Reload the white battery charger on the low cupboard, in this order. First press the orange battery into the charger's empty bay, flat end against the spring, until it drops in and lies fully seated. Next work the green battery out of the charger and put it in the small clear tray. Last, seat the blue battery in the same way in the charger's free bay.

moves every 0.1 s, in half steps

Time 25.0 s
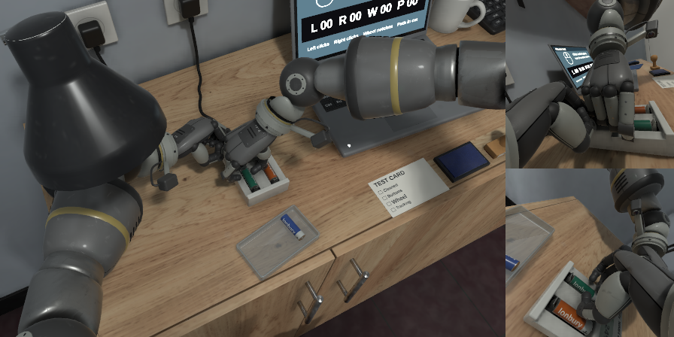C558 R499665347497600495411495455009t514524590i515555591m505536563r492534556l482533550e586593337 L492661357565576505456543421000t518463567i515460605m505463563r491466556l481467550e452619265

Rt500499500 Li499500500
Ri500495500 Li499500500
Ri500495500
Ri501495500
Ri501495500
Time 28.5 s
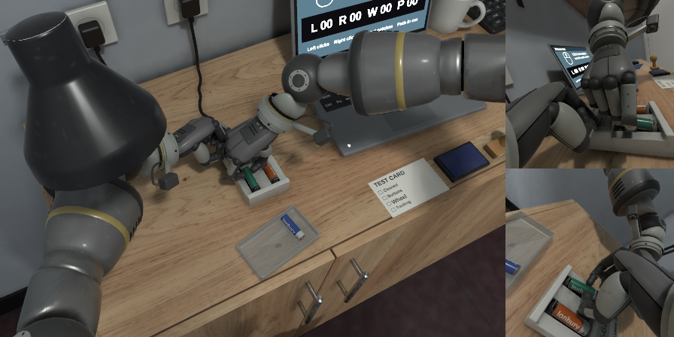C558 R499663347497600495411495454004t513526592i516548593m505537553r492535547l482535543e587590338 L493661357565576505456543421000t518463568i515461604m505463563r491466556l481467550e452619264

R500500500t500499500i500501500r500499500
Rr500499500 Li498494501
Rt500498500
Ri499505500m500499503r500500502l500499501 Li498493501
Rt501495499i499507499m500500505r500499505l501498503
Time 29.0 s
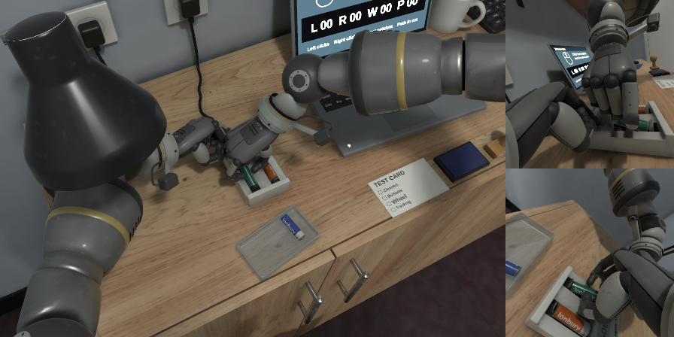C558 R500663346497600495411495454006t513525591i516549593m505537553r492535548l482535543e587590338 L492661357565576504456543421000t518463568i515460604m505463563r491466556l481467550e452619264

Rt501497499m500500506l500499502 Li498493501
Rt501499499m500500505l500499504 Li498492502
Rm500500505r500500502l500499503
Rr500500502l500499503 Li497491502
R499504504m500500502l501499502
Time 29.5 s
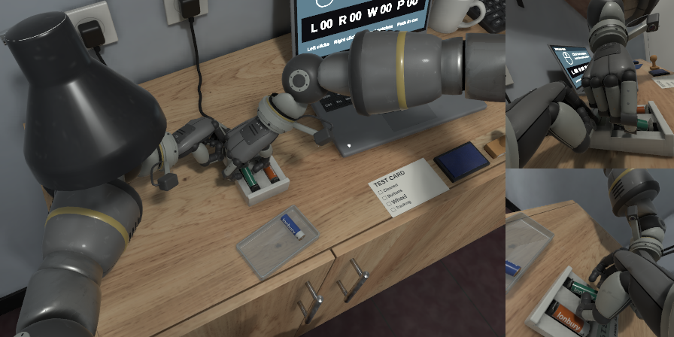C558 R499663346497600495411495454011t514523590i515555592m505537561r492534553l482533548e587590338 L492661357565576504456543421000t518463568i514459605m505463563r491466556l481467550e452619264

R497506505r500500502
Rl500500501
Li497491501
hold
Li498492501
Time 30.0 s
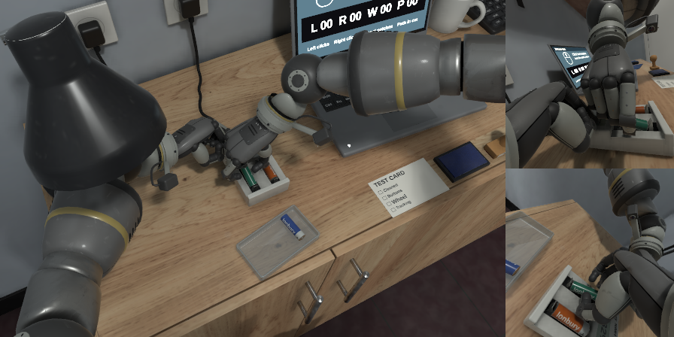C558 R499663346497600495411495454011t514523590i515555592m505537562r492534555l482533550e587591338 L492661357565576504456543421000t518463567i514459605m505463563r491466556l481467550e452619264

R500504506 Li498492501
R500508508 Li497491501
R500512508
R500514506
R499516503
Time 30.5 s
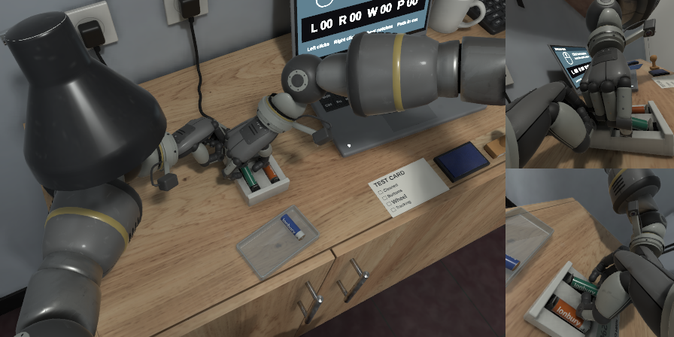C558 R499665348497600495411495454011t514523590i515555592m505537562r492534555l482533550e586592337 L492661357565576504456543421000t518463567i514459605m505463563r491466556l481467550e452619264

R501516502 Li497491501
R501518502m500500502 Li497491501
R501522504 L501522502i497491501
Rt500503501i500496500
R503522503t500505501i500495500
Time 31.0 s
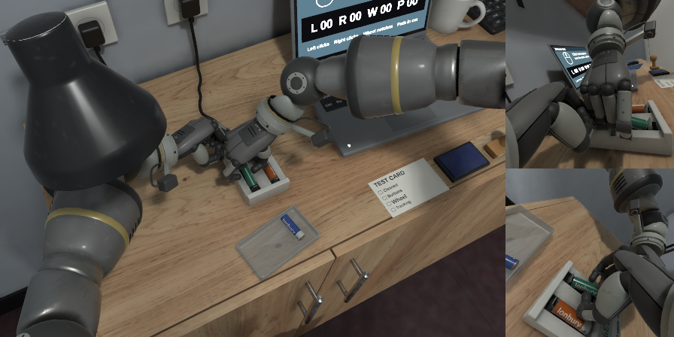C558 R499665347496600496411495454010t514523590i515555592m506536560r492534555l482533550e586593337 L492661357565576505456543421000t518463567i514458605m505463563r491466556l481467550e452619264

Ri500495499
Rt501499500i501494500
Ri501495500
Ri501495500
Rt501507497i501494496m500500503
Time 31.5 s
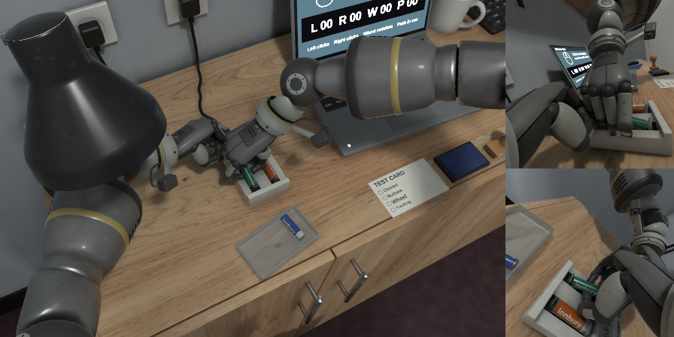C558 R499665347496600496411495454005t514525590i516548593m506536558r492534555l482533550e586593337 L492661357565576505456543421000t518463567i514458605m505463563r491466556l481467550e452619264

Rt502515492i502487490m500500501r500500498l501501498
Rt503522488i504483485m500501498
Rt503520489i504483487m500500498r500500498
Rt503521488i503483488m500500498r500500498l500500498
Ri503483489m500500498r500500498
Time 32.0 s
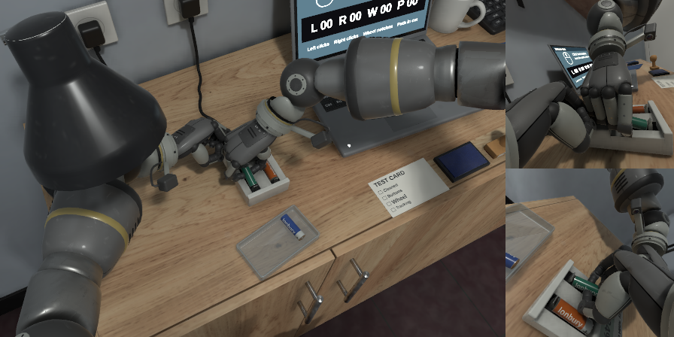C558 R499666347496600496411495454003t514527590i516546590m506538555r492534552l482534547e586593337 L492661357565576505456543421000t518463567i514458605m505463563r491466556l481467550e452619264

Rr500500498l500500498
Rm500500498r500500498l500500498
hold
Rt503520489r500501498l500501498
hold
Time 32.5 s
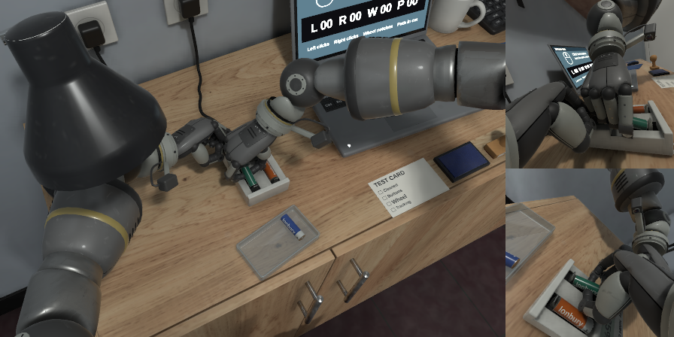C558 R499666348497600496411495454002t514528589i516547590m506538553r492534549l482534545e586593337 L492661357565576505456543421000t518463567i514458605m505463563r491466556l481467550e452619264

hold
R503510501
R503508501r500501499l500501499 Li498492501
R503504501
R503502501
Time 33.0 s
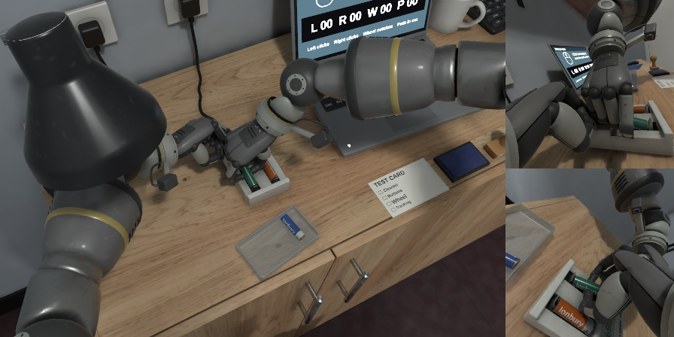C558 R499666347497600495411495454002t514528589i516547591m506538553r492535548l482535543e586593337 L492661357565576504456543421000t518463567i514458605m505463563r491466556l481467550e452619264

R503500501
R503498501
R503496501
R500496500 Li498492501
R500494500t507520487i504482487 Li498493501
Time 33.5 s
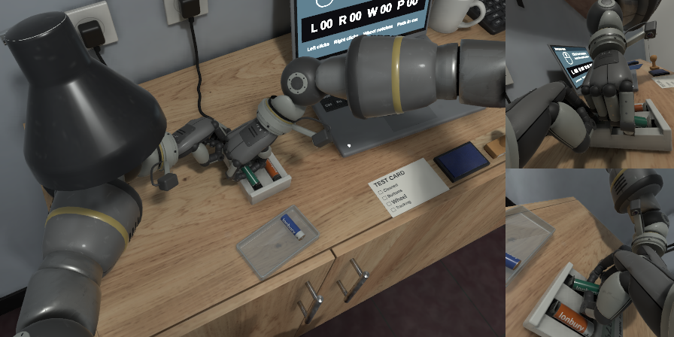C558 R499665347497600495411495454002t512527590i516547591m506538553r492536547l482536543e587593337 L492661357565576504456543421000t518463567i514456606m505463563r491466556l481467550e452619264

R501494502t506519488i503484489r499501499
R501498502t505514492i502488493l500500499
R499500503t504509495i502492496m500501499 Li498494500
Li498495500
R499502503
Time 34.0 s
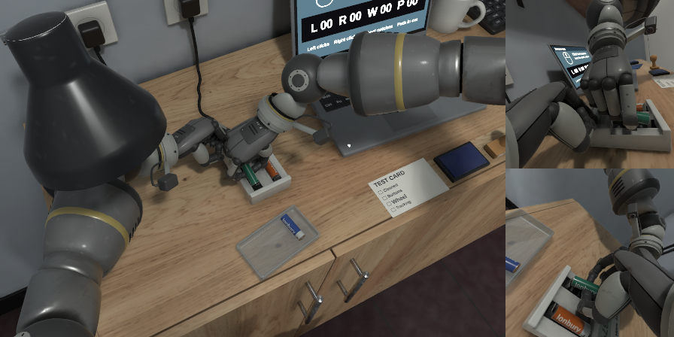C558 R499664347497600495411495454004t515527590i518548592m506538552r491537547l481536542e587592338 L492661357565576505456543421000t518463567i514456606m505463563r491466556l481467550e452619264

Ri499491495m500500501 Li498495500
hold
Li498496500
R499500504
R499498504
